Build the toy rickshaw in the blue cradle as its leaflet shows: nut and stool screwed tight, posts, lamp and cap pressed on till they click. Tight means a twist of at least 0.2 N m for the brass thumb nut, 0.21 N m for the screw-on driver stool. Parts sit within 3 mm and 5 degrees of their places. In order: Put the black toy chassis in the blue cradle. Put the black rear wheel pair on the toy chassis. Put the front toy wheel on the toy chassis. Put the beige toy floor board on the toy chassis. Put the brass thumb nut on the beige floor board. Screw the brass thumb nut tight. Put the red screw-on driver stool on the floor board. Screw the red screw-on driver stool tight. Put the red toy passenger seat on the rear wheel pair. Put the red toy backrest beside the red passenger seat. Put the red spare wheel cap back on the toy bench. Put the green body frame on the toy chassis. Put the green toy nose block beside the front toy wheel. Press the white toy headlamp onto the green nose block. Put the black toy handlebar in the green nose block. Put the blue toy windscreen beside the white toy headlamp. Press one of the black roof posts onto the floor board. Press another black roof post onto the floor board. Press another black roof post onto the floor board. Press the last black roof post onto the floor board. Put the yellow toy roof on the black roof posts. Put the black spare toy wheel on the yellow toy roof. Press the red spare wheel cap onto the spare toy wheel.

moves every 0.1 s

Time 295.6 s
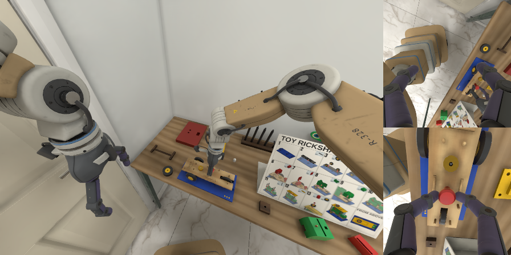C541 R523639331499600500534500594024t500479646i500520646e560532309 L454578287500600500498500600100t500559646i500442646e403494271 E493541

hold
R501498498500513500500t500533482
R501498498500534500500
R501499499500551500500
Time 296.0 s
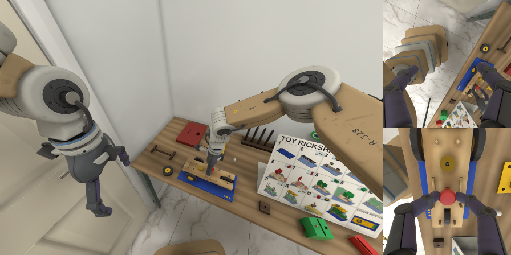C541 R523639331499600500553500585023t500481645i500520646e561533309 L454578287500600500498500600100t500559646i500442646e403494271 E493541

R501499499500558500500
R501499499500558500500
R502499499500559500500
R502499498500560500500
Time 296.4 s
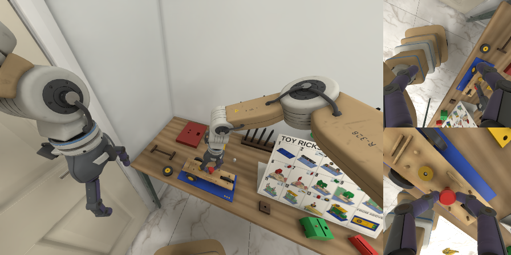C541 R523639331500600501598500519023t500481645i500520646e564538310 L454578287500600500498500600100t500559646i500442646e403494271 E493541

R501499498500558500500
R501499498500557500500
R501499498499558500500
R501499498499559500500
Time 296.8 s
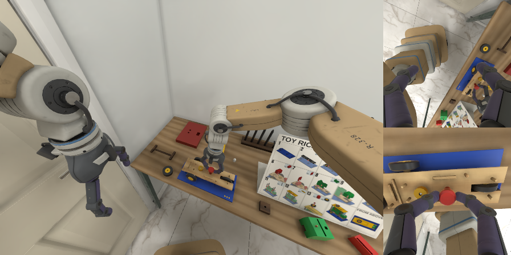C541 R523639331500600500581500441023t500481645i500520646e566544310 L454578287500600500498500600100t500559646i500442646e403494271 E493541

R501499498500559500500
R501499498500558500500e499503500
R500499498500558500500e497500500
R500499498500559500500e497499500
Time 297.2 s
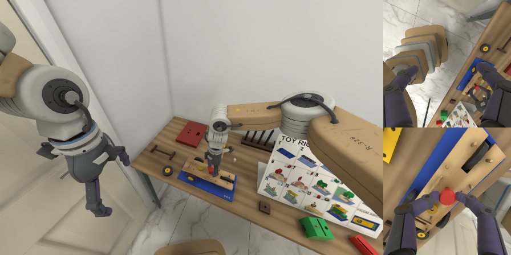C541 R523639331501600500510500401023t500481645i500520646e566546310 L454578287500600500498500600100t500559646i500442646e403494271 E493541

R500499498500558500500e497500500
R500499499500553500500
R500499499500541500500e498503500
R500499499500533500500e497498500
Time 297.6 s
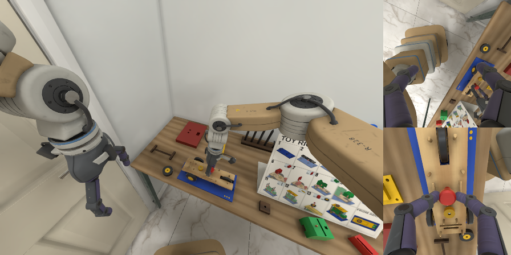C541 R523639331501600499442500419023t500481645i500520646e566546310 L454578287500600500498500600100t500559646i500442646e403494271 E493541

R500499499500530500500
R500499499500529500500
R500499499500529500500e499499499
R500499499500529500500
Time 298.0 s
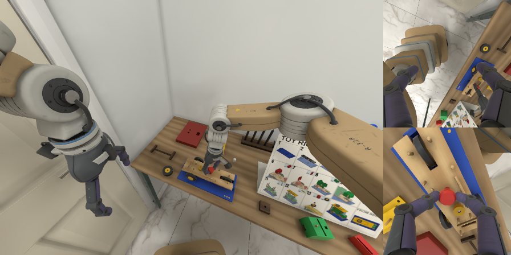C541 R523639331501600499414500449023t500481645i500520646e566546310 L454578287500600500498500600100t500559646i500442646e403494271 E493541

R500499499500529500500
R500499499500529500500e500502499
R500499499500530500500e499497499
R500499499500529500500
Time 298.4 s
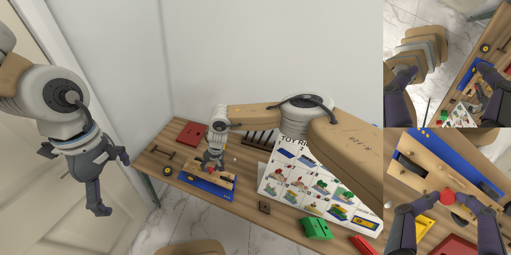C541 R523639331500600499401500489023t500481645i500520646e566546310 L454578287500600500498500600100t500559646i500442646e403494271 E493541

R500499499500529500500
R500499499500530500500e499504500
R500499499501530500500e499499500
R501499499501529500500
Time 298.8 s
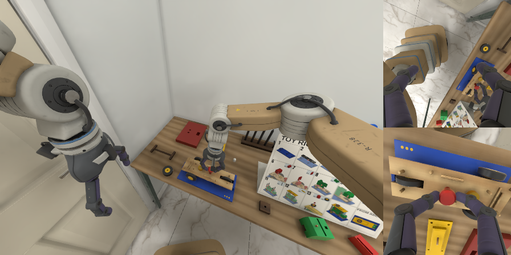C541 R523639331500600499404500529023t500481645i500520646e566546310 L454577287500600500498500600100t500559646i500442646e403494271 E493541

R501499500500530500500
R501499499500526500500e498500500
R500499499500518500500
R500499499500513500500
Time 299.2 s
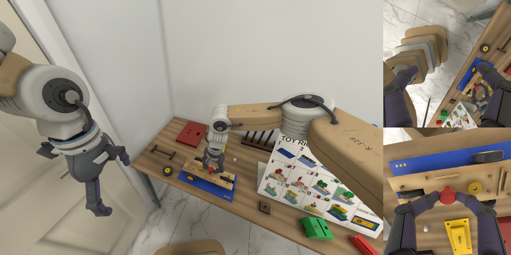C541 R523639331500600500420500560022t500481645i500520646e566546310 L454578287500600500498500600100t500559646i500442646e403494271 E493541

R500499499500500500500
hold
hold
hold
hold
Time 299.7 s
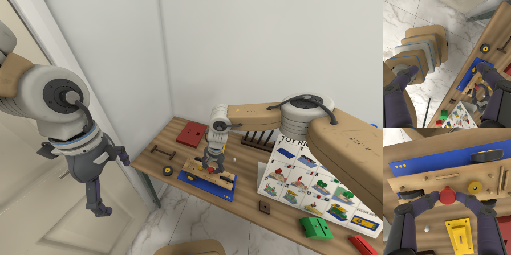C541 R523639331500600499420500560022t500481645i500520646e566546310 L454578287500600500498500600100t500559646i500442646e403494271 E493541

R501499499500502500500
R501499499500507500500
R501499499500513500500e498498500
R501499499500511500500
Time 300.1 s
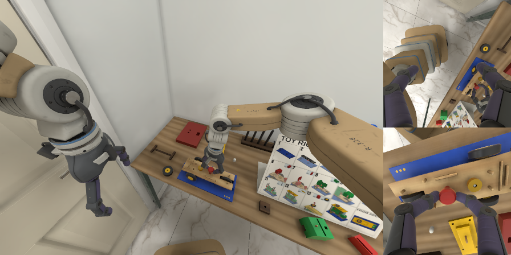C541 R523640331500600499427500568023t500481645i500520646e567546310 L454578287500600500498500600100t500559646i500442646e403494271 E493541

hold
hold
Rt500525488i500462480 L503505503500496500500i500501500
Rt500509497i500486495 L506513508500492500500t500495501i500510501
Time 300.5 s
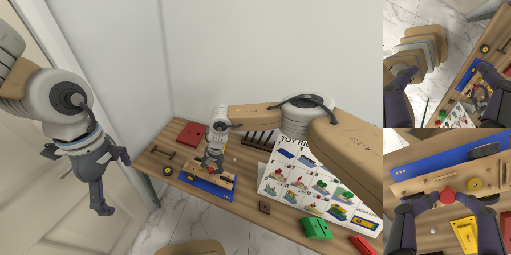C541 R523640331500600499428500569023t500481645i500520646e567546310 L455580288500600500495500600100t500559646i500442646e404495272 E493541

Rt500499500i500501500 L510526515500486500500t500497500i500503500
R500498498t500497500i500503500 L514536521501480500500t500490501i500516501
R500494498t500495500i500504500 L517543525501476500500t500498500i500500499
R500488498500499500500t500487500i500511500 L518545526501475499500t500497500i500508500
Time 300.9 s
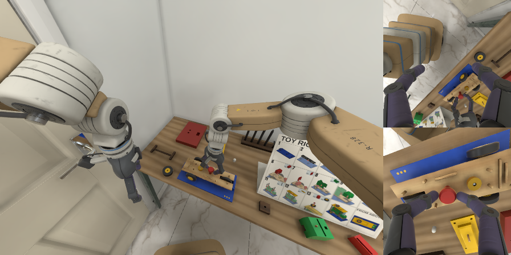C541 R523638331500600499428500570032t500476645i500524646e566546310 L461595296499600499467500594083t500552647i500452647e411504282 E493541

R501479495500493500500i500511500e501481501 L517546526501474499500t500486499i500522497
R501471490500484500500t500493500i500507500e504472501 L517547527501473500500t500498500i500501500
R503465484501472500500 L517547527501474500500t500499500i500499500
R504464480500463500500 L518545527502475499500t500503500i500490501
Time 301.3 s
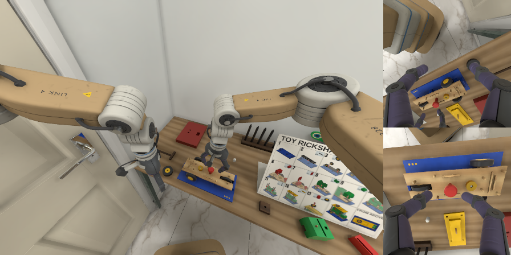C541 R524627327499600501411499546050t500467646i500533647e569536310 L468614308499600499436501576073t500548646i500458647e421519291 E493541

R504464477500457500500 L517544526502475499500i500495500
R504463476500454500500 L515541524502477500500t500498500i500498500
R505463475500452499500e507467492 L512532519502482500500
R505463474499452499500e506466490 L508521512502488500500
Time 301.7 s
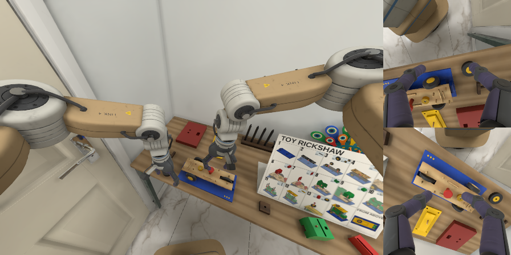C542 R525612317499600501401500484050t500467646i500533647e574523307 L474629316499600499416500555074t500546646i500455647e431533294 E493541

R504462474499452499500e505461486 L503510506501494499500
R503463475499453500500e506464485 L500503501501498499500
R503463475500452500500e507467484
R503464475500453500500
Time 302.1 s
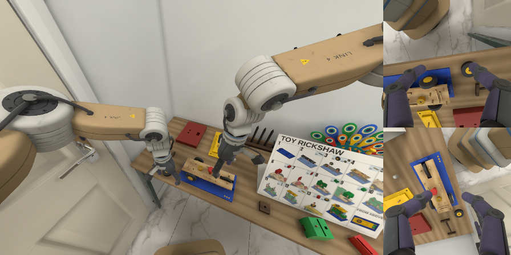C541 R527598308499600501433500426050t500467646i500533647e577508301 L474631318500600500415500552074t500546646i500455647e432535295 E493541

R504464475499454499500
R504463475499453499500 L500498499
R504464476500454499500
R503466477500457499500
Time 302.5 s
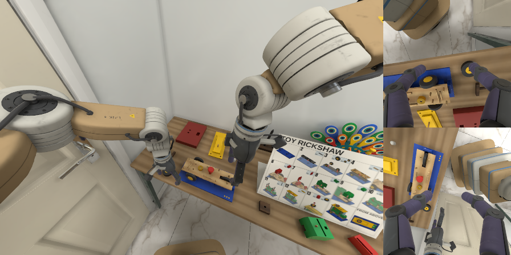C541 R529583298499600501491501400050t500467646i500533646e581498294 L474631318500600500415500552074t500546646i500455647e432535295 E493541

R502475483499468499500e505483485
R501483488499479500500
R500491493499489500500
R499496497
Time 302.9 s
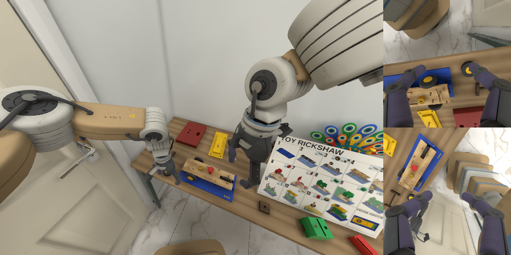C541 R529578294499600500518500402050t500467646i500533647e583493289 L474631318500600500415500552074t500546646i500455647e432535295 E493541

R499498499
R499498499500500500500
hold
B500496496
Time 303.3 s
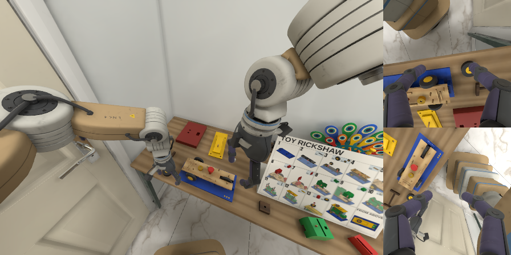C541 R529577295500600500518500402050t500467646i500533647e583493289 L474631318500600500415500552074t500546646i500455647e432535295 E493541

B499489489
B497480481
B496472472
B495464464
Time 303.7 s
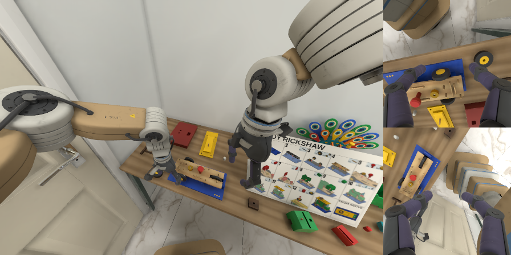C541 R530577294500600500518500402050t500467646i500533647e582493290 L475631318500600500415500552074t500546646i500455647e430535294 E493541

B493458458
B492451451
B491444444
B490439439
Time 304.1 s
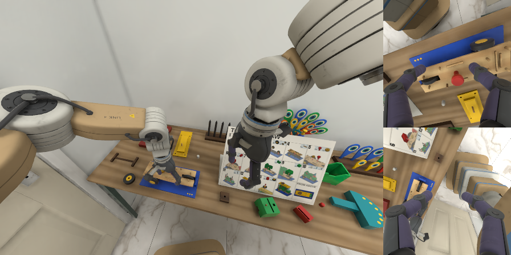C541 R530577294500600500518500402050t500467646i500533647e579493290 L475631318500600500415500552074t500546646i500455647e428535293 E493541

B489437436
R501499498 B488434433
B487432432
B487429430
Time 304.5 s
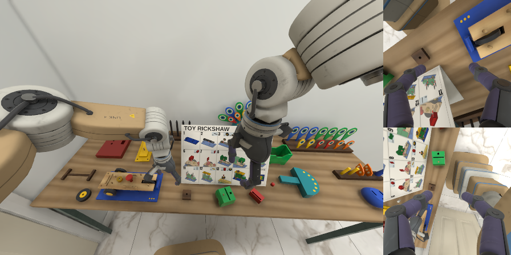C542 R530577294500600500518500402050t500467646i500533647e578493290 L474631317500600500415500552074t500546646i500455647e427535293 E493541

B488430430
B488431431
B488433434
B489437437
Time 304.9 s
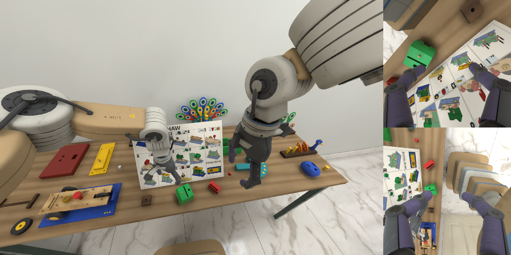C542 R529578294499600500518500402050t500467646i500533647e578493290 L474631317500600500415500552074t500546646i500455647e427535293 E493541

B490442442
B491447446
B492454454
B494460461
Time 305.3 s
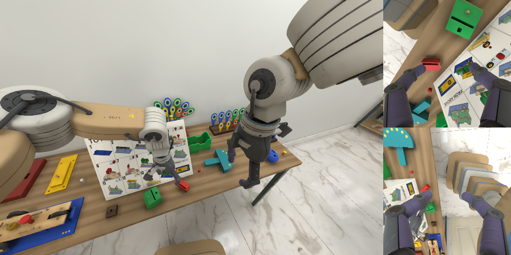C541 R529577294499600500518500402050t500467646i500533647e579493290 L474631318500600500415500552074t500546646i500455647e428535294 E493541

B495467467
B496476476
B497483484
B499492492
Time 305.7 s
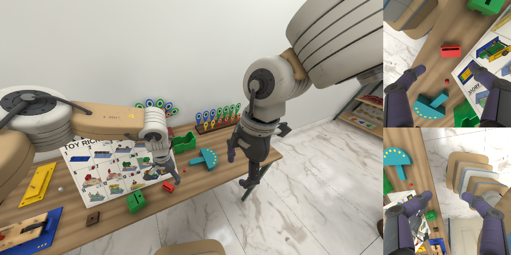C541 R529578295499600500518500402050t500467646i500533647e581493289 L473631318500600500415500552074t500546646i500455647e430535295 E493541

hold
hold
hold
hold
